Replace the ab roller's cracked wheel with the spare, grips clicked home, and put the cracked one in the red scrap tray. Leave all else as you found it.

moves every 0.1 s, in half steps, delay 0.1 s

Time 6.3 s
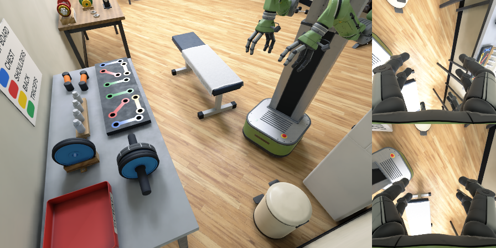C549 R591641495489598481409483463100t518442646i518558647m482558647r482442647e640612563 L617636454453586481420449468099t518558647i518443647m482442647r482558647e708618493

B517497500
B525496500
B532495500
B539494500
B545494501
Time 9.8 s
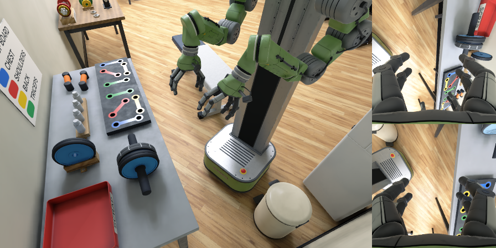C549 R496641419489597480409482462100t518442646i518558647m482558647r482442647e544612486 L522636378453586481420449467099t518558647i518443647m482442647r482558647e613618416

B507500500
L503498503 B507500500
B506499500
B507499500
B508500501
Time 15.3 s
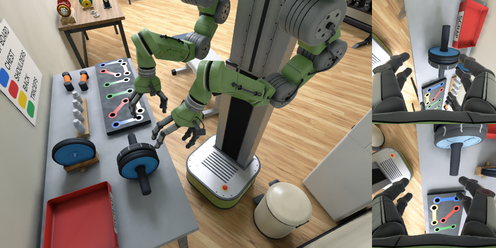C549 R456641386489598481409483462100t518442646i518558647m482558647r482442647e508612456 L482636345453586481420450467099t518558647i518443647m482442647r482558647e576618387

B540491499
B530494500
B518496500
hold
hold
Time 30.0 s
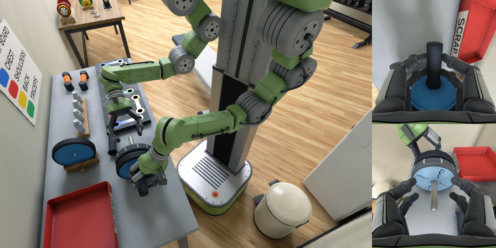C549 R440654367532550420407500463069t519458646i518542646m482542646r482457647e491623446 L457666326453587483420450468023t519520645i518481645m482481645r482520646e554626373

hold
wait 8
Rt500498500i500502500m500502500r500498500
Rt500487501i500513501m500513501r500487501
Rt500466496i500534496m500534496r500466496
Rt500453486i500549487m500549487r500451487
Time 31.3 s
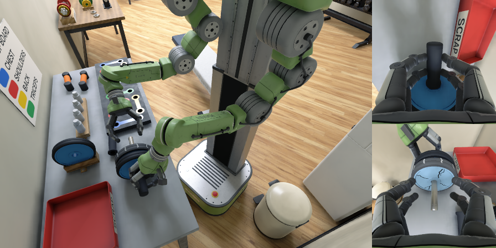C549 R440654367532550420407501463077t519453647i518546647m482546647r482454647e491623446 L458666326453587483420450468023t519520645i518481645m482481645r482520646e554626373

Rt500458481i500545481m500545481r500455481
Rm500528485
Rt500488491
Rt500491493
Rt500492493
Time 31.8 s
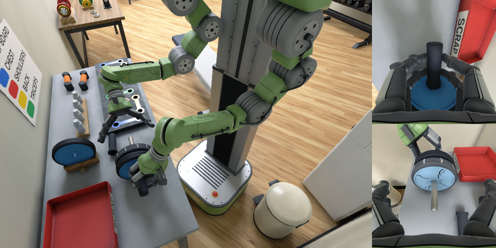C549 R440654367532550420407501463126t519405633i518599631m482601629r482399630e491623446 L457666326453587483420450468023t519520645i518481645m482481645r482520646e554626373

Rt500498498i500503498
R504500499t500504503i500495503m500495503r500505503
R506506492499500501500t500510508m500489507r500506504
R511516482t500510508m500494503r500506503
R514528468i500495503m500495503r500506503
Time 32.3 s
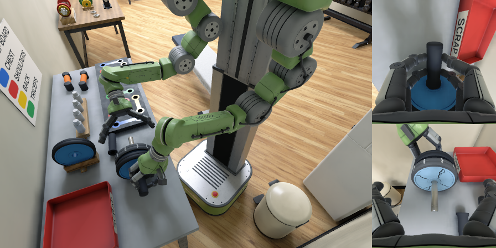C549 R441655366532550420407500463126t519403631i518596633m482597632r482403632e492623446 L457666326453587483420450468023t519520645i518481645m482481645r482520646e554626373

R520536457500502500500i500495503m500496502r500505503
R523536454t500505502i500494503m500493504r500505503
R520534457499502501500t500501500i500501499m500499500r500501500
R517528463i500501500m500501500r500500501
R514520471i500501500m500501500
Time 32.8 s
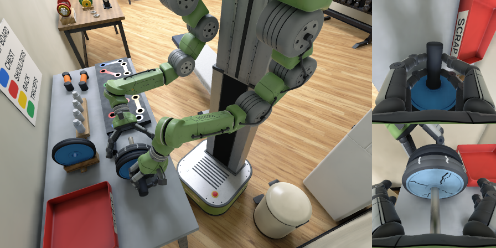C549 R445664355532550419407500463126t519412637i518590636m482589636r482410636e491626446 L457666326453587483420450468023t519520645i518481645m482481645r482520646e554626373

R509512481
R506506489r500501500
hold
hold
R503498500i500497502m500499501r500501501 Lt499460474i501554454m501554455r501445453
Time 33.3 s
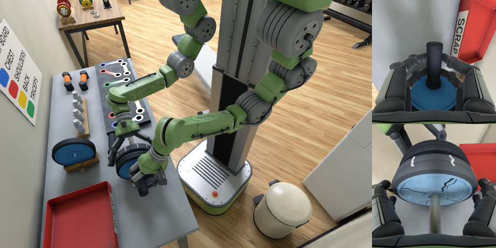C549 R447667350531550419407500464126t519410636i518591636m482590636r482410636e490628445 L457666326453587483420450468023t519520645i518481645m482481645r482520646e554626373

Rt500503503i500494505m500495504r500504504
Ri500494504m500495504
Rt500504503i500493504m500494504r500506504 Li501554455m501555456r501445454
R500498503t500505503i500493504m500493504r500508505
Rt500505503i500499500m500494503r500508504 Li501554454m501555455r501445454
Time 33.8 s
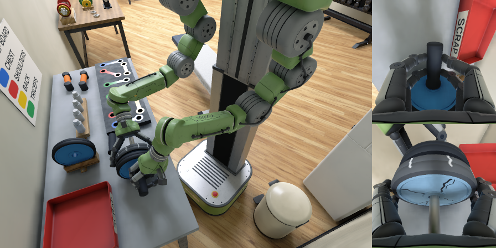C549 R447667350531550419407500464126t519414639i518584640m482584641r482415640e490628445 L458666326453587483420450468023t518520645i518481645m482480645r482520645e554626373

R501500501m500495504r500507504
Rt500498499i500499500m500499500r500502501
Rt500510504i500479508m500479507r500521507
R501500501t500524508i500458511m500458510r500543510
R500500506t500535509i500443508m500441507r500561507
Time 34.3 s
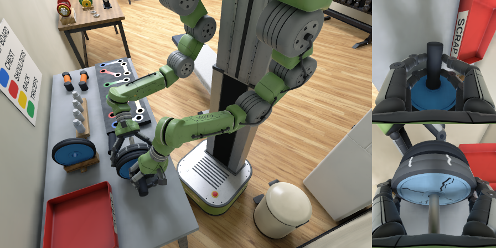C549 R447667350531550419407499464126t519420642i518579643m482580643r482419643e490627445 L458666326453587483420450468023t518520645i518481645m482480645r482520645e554626373

R498500515i500447506r500562506
R490500531t499532507r500562506
R485498546501502499500
R482498557502502496500
R477498564503500494500
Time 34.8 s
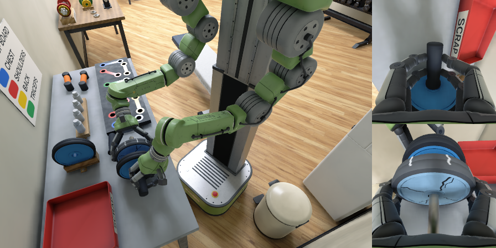C549 R444667358531550419406500465126t519422643i518577643m482578643r482420643e491627446 L458666326453587483420450468023t518520645i518481645m482480645r482520645e554626373

R473500568503498494500
R473498571503500494500
R474496570503500494500
R476490563503498494500
R475468544
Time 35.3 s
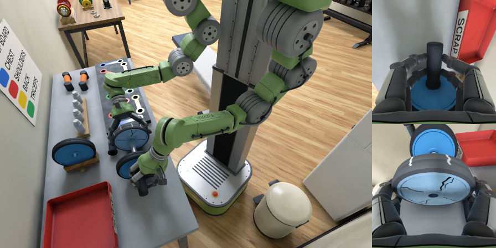C549 R437667377534549420407507465126t519422643i518577643m482578643r482420643e490625446 L457666326453587483420450468023t518520645i518481645m482480645r482520645e554626373

R476442524501494504500
R480422499502482517500
R485412478501472531500
R492408467501462543500
R495412462502456547500
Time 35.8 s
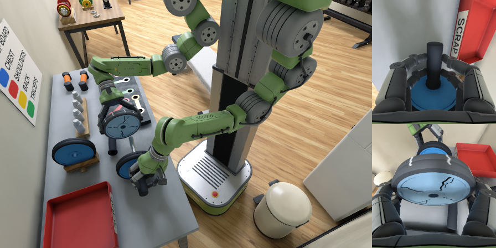C549 R432649378538556426414493450126t519422643i518577643m482578643r482420643e484620444 L457666326453587483420450468023t518520645i518481645m482480645r482520645e554626373

R494428452502454550500
R490442441500454551500
R486458431499454550500i500449506
R484470423501454548500
R481476420502454550500
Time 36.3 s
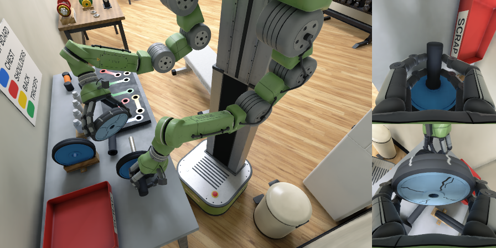C549 R428634363535575444455461420126t519422643i518577643m482578643r482420643e471613435 L457666326453587483420450468023t518520645i518481645m482480645r482520645e554626373

R483476421500456551500
R484476420500456551500t499531507r500563505
R484480420500454551500
R481490417500454551500
R477502413500456551500
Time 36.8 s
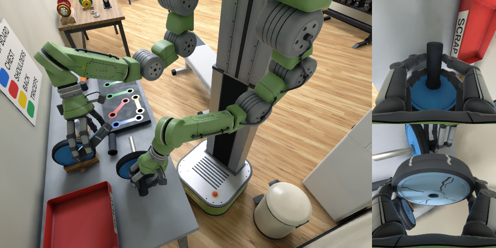C549 R423629340517589458515455412126t519422643i518577643m482578643r482420643e461609417 L457666326453587483420450467023t518520645i518481645m482480645r482520645e554626373

R475514407498456551500
R475522404498454551500
R473526405499456552500
R473528408499456552500i501450506m501443505r501563505
R476540417499460547500
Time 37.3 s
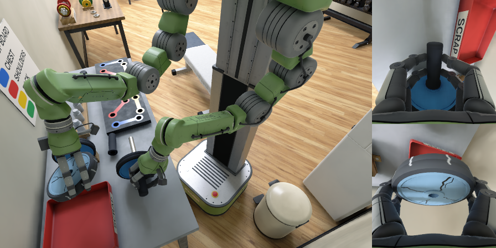C549 R415634314492591460568476431126t519422643i518577643m482578643r482420643e458610398 L457666326453587483420450467023t518520645i518481645m482480645r482520645e554626373

R478556428498468540500
R481576447497478530500 L501498501
R486586464498484521500
R491574478498490513500
R495548488498494507500
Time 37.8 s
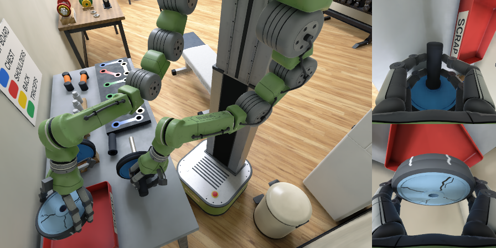C549 R409652297477587457587498451126t519422643i518577643m482578643r482420643e460611390 L458666326453587483420450467023t518520645i518481645m482480645r482520645e554626373

R496524498498498504500i501451506m501443505r501564505
hold
hold
R501498504
hold
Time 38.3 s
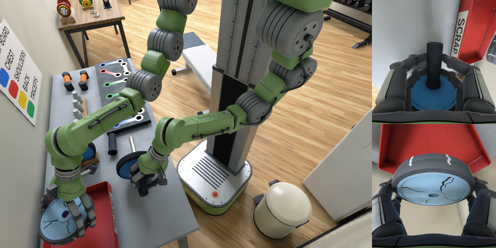C549 R409657295476587456588500453126t519422643i518577643m482578643r482420643e461612390 L458666326453587483420450467023t518520645i518481645m482480645r482520645e554626373

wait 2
Rt498530507i501451507m501442506r501565505
R503504503
R503516503
R503534503i501452507m501442506r501565505
R503552503
R504564504
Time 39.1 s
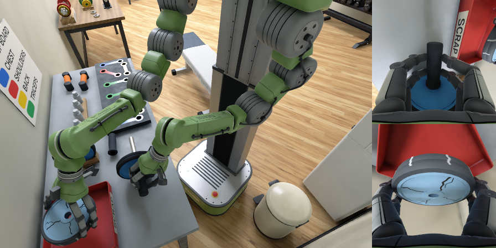C549 R409661296476587456588500452126t519422643i518577643m482578643r482420643e461613391 L458666326453587483420450467023t518520645i518481645m482480645r482520645e554626373

R504566504
R503558503t499530507i501452507m501442506r501566505
R501544501
R501530501
R503516503
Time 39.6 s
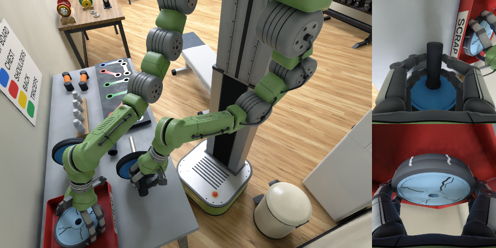C549 R409678296476587456588500452126t519422643i518577643m482578643r482420643e461615391 L458666326453587483420450467023t518520645i518481645m482480645r482520645e554626373

R501506504
hold
hold
R501500501t499515505i500476507m501471508r501534509
Rt500501500i500500501m500500501r500500501
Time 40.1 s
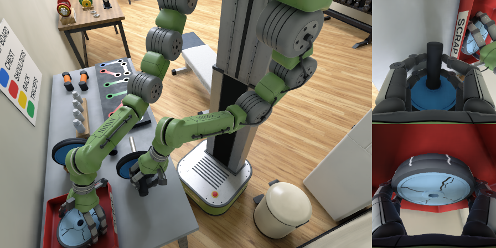C549 R409681296476586456588500452126t519422643i518577643m482578643r482420643e461615391 L458666326453587483420450467023t518520645i518481645m482480645r482520645e554626373

Rt500499500i500501500m500501499r500499499
Rt500499500i500501500m500501499r500499499
Rt500499501i500501501m500501499r500499499
R503496503t500498499i500502500m500502498r500498498
R503486503t500492495i500509495m500509494r500492494
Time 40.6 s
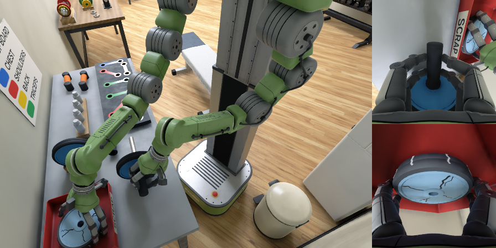C549 R409681296476586456588500452126t519419642i518581643m482581642r482417642e461615390 L458666326453587483420450467023t518520645i518481645m482480645r482520645e554626373

R500470503t500491494i500510493m500513492r500488492
R500442506500502500500t499494496i500507495m500510494r500491494
R501418510501506499500t499499499i500502498m500504497r500497498
R499402523503520497500i500499500m500499501r500502501
R495396539503534494500t500501501m500497502r500504502e506496503
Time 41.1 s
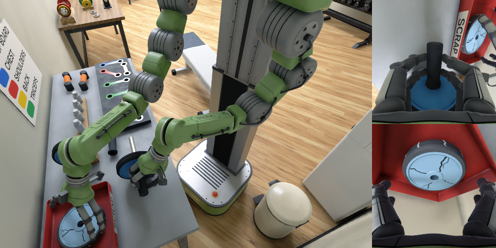C549 R409666297475587457586500449126t518411637i518589637m482592635r482408635e462615392 L458666326453587483420450467023t518520645i518481645m482480645r482520645e554626373

R491402559506544492500m500496503r500504503e501494501
R488412570509552492500m500497502e497488497
R486426577510558491500
R486440577510556491500
R489456562507544493500
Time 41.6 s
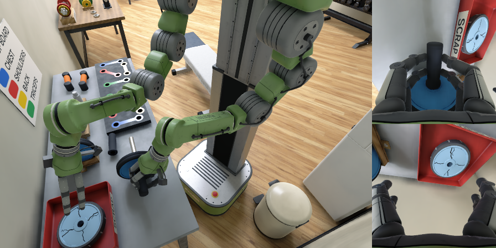C549 R406643315466591476554499416126t518412638i518588637m482588638r482412638e463614393 L458666326453587483420450467023t518520645i518481645m482480645r482520645e554626373

R492472542504530496500
R496486522503514497500
hold
hold
hold
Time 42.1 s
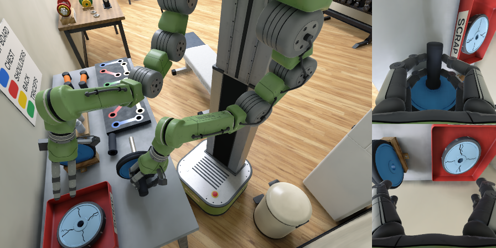C549 R404638323465592485538500408126t518412638i518588637m482588638r482412638e462611394 L458666326453587483420450467023t518520645i518481645m482480645r482520645e554626373

R501498501
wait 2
R499498511500502500500t500503502i500498502m500497502r500503502
R497498524t500508506i500492506m500491506r500509506
R492498542t500512508i500488508m500488508r500512508
R490496558t500512507i500487507m500488507r500512507
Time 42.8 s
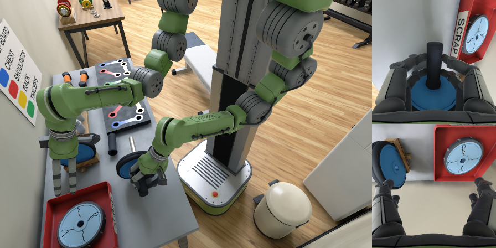C549 R404638326465592485538500407126t518417642i518584641m482583641r482417641e462612395 L458666326453587483420450467023t518520645i518481645m482480645r482520645e554626373

R490498563t500510503i500486504m500487504r500513504
R488498565501500499500t500508501i500487502m500487502r500513502
R488498565t500505500i500489500m500489500r500511500
R488498565t500503500i500489500m500489500r500511500
R490500563t500504500i500488500m500489500r500511500
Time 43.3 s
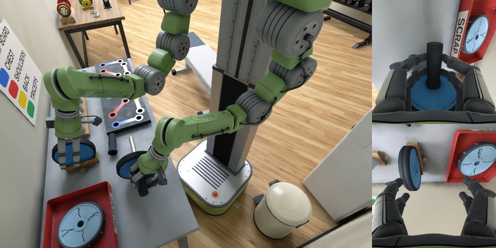C549 R400638343465593485538500407116t518431647i518563646m482563647r482437647e462618405 L458666326453587483420450468023t518520645i518481645m482480645r482520645e554626373

R489504559t500508500i500487500m500488500r500511500
R488514552t500511500i500488500m500489500r500511500
R487524542t500511500i500488500m500489500r500511500
R487530531t500509500i500488500m500488500r500511500
R486530521t500509500i500488500m500488500r500511500
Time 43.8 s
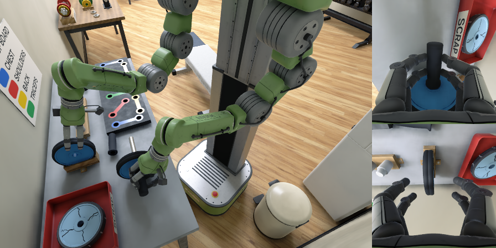C549 R396642357465593486538500407084t518445647i518545646m482546647r482454647e463623414 L458666326453587483420450468023t518520645i518481645m482480645r482520645e554626373

R488530511t500509500i500488500m500488500r500512500
R491528502t500510500i500488500m500488500r500512500
R493526498500502500500t500510500i500488500m500488500r500512500
R492522497t500510500i500488500m500488500r500512500
R494516497t500512500i500488500m500487500r500513500
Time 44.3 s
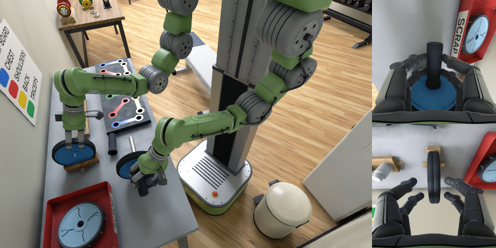C549 R393650359466593486537500407051t518460647i518527647m482528647r482471647e463626417 L458666326453587483420450467023t518520645i518481645m482480645r482520645e554626373

R497510500t500512500i500488500m500487500r500513500
Rt500512500i500489500m500488500r500512500
Rt500513500i500500499m500499500r500501500
Rt500513500i500501499r500501498
Ri500498499m500497499r500505498
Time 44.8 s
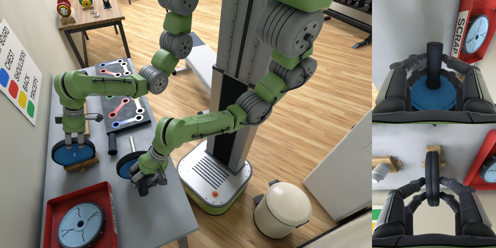C549 R392652358465593486537500407024t518479647i518518647m482519648r482479648e463626417 L458666326453587483420450467023t518520645i518481645m482480645r482520645e554626373

R501502501t500515493i500468486m500467485r500531487
Rt500530481i500447464m500447463r500549467
Rt500541469i500440444m500440443r500558448
Ri500443447m500442445
R501498501
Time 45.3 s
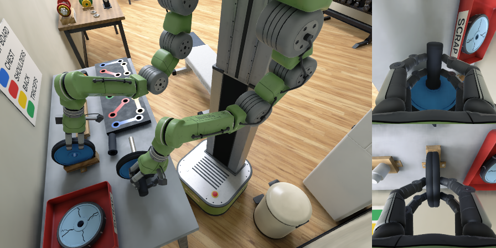C549 R392652358465593486537500407019t518482646i518516646m482516647r482482647e463626417 L458666326453587483420450467023t518520645i518481645m482480645r482520645e554626373

R501490501t500540471
R501478501r500558449
R501460501 L501496501
R504444502
R514434506e492482488
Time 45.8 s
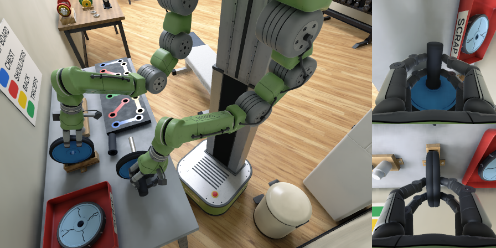C549 R392647358466593486537500407018t518482645i518516646m482516647r482482646e462625416 L457666326453587483420450467023t518520645i518481645m482480645r482520645e554626373

R526434514e499486493
R550452528
R573472539
R593490548500502500500
R601502554
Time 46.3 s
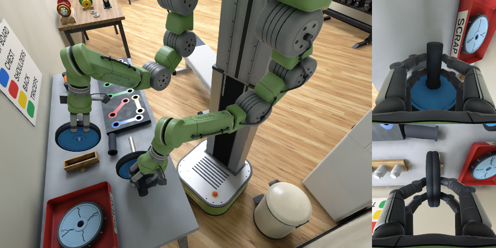C549 R405634365465593486537500407018t518482645i518516646m482516647r482482646e466623418 L457666326453587483420450468023t518520645i518481645m482480645r482520645e554626373

R605510556501502499500
R602514553
R593524546501502499500
R582534539
R568544530
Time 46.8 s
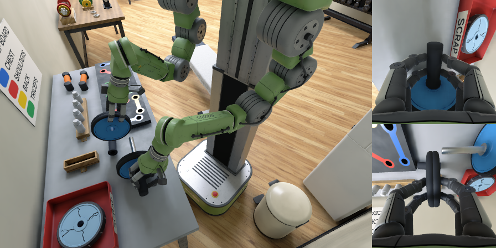C549 R431639379464592487535500406018t518482645i518516646m482516647r482482646e485627437 L458666326453587483420450468023t518520645i518481645m482480645r482520645e554626373

R553548520
R533548510
R520544504
R510532499
R504518499
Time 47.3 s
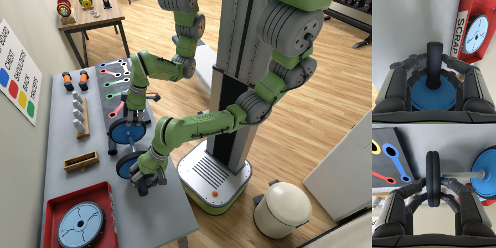C549 R441651382465593487535500406018t518482645i518516646m482516647r482482646e493632449 L457666326453587483420450468023t518520645i518481645m482480645r482520645e554626373

R503508503
hold
hold
Rt500540473i500443447r500558451
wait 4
L501496501
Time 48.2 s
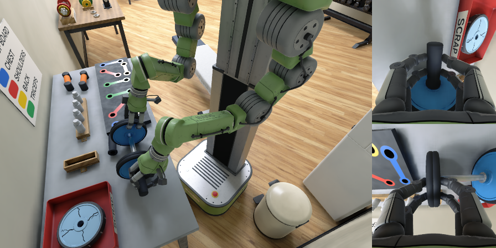C549 R441653382465593487535500406018t518482645i518516646m482516647r482482646e493633450 L457666326453587483420450468023t518520645i518481645m482480645r482520645e554626373

hold
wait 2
R504500496
R506504492
R508504488
R509502483500498500500
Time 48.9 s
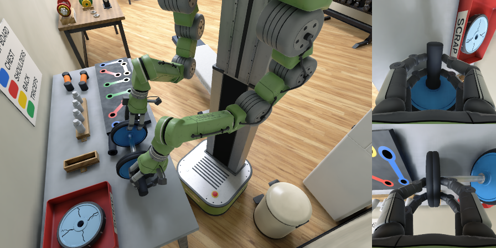C549 R442654381465593487535500406018t518482645i518516646m482516647r482482646e493633449 L457666326453587483420450468023t518520645i518481645m482480645r482520645e554626373

R509498483
R506498489
R503498494
hold
hold
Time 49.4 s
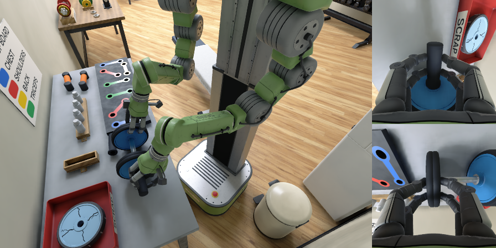C549 R443654377465593487536500407018t518482645i518516646m482516647r482482646e492633447 L457666326453587483420450468023t518520645i518481645m482480645r482520645e554626373

hold
R507498493
R511498482
R513498467
R518498454
R521498449
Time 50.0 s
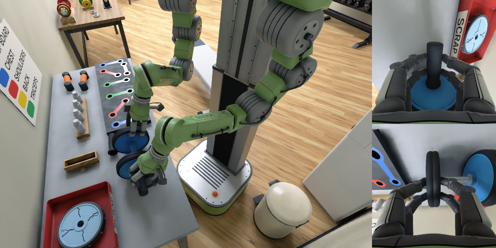C549 R445654372465593487536501407018t518482645i518516646m482516647r482482646e491633444 L457666326453587482420450468023t518520645i518481645m482480645r482520645e554626373

R522498450497500500500
R517498463
R511498476
R506498489
Ri500443446m500442444r500558452
